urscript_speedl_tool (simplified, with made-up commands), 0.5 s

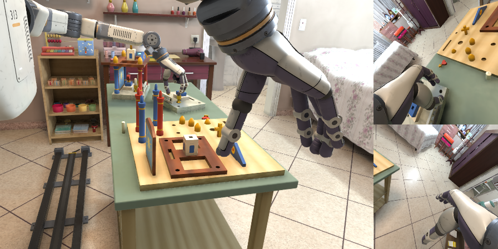R 109 152 325, 0 100 0, 97 0 26, 96, tips 15 -12 123, 21 106 124, 4 106 125, -13 107 122, -28 104 102. L -36 341 1199, 0 100 -3, -99 0 17, 33, tips 15 -23 124, 24 -70 126, 6 -71 126, -10 -41 66, -21 -39 60. Base. Camera 439, 2 38 93, 100 -5 0

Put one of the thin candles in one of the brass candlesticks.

right: speedl(in_tool([0.000, 0.000, 0.000, 0.00, 0.00, 0.00]), a=5)
right: rq_move(0)
right: set_thumb([0.000, 0.000, 0.000])
right: set_index([0.000, 0.000, 0.000])
right: set_middle([0.000, 0.000, 0.000])
right: set_ring([0.000, 0.000, 0.000])
right: set_little([0.000, 0.000, 0.000])
left: speedl(in_tool([0.205, 0.027, 0.014, -0.01, -0.03, -0.25]), a=5)
left: rq_move(168)
left: set_thumb([0.000, 0.000, 0.000])
left: set_index([0.000, 0.000, 0.000])
left: set_middle([0.000, 0.000, 0.000])
left: set_ring([0.000, 0.000, 0.000])
left: set_little([0.000, 0.000, 0.000])
set_base([0.000, 0.000, 0.000])
